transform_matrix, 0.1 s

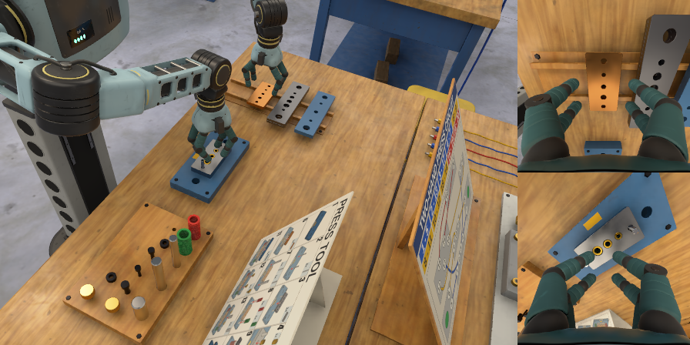R 433 -15 83, 4 -4 -100, 60 80 -1, 23, tips 19 -20 131, 19 20 131, -19 20 131, -19 -20 131. L 418 314 62, 0 0 -100, 100 0 0, 66, tips 19 41 131, 19 -41 132, -19 -41 131, -19 41 131. Camera 791 -629 803, -24 62 -74, 90 43 7
right matrix: -0.802 0.596 0.040 0.433 0.595 0.803 -0.038 -0.015 -0.054 -0.007 -0.999 0.083; gripper: 0.023; thumb: 0.019 -0.020 0.131; index: 0.019 0.020 0.131; middle: -0.019 0.020 0.131; ring: -0.019 -0.020 0.131
left matrix: -0.004 1.000 0.001 0.418 1.000 0.004 -0.001 0.314 -0.001 0.001 -1.000 0.062; gripper: 0.066; thumb: 0.019 0.041 0.131; index: 0.019 -0.041 0.132; middle: -0.019 -0.041 0.131; ring: -0.019 0.041 0.131

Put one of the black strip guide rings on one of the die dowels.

right matrix: -0.601 0.799 0.009 0.427 0.798 0.601 -0.039 -0.057 -0.037 -0.016 -0.999 0.095; gripper: 0.028; thumb: 0.019 -0.022 0.131; index: 0.019 0.022 0.131; middle: -0.019 0.022 0.131; ring: -0.019 -0.022 0.131
left gripper: 0.067; index: 0.019 -0.042 0.132; middle: -0.019 -0.042 0.131; ring: -0.019 0.041 0.130
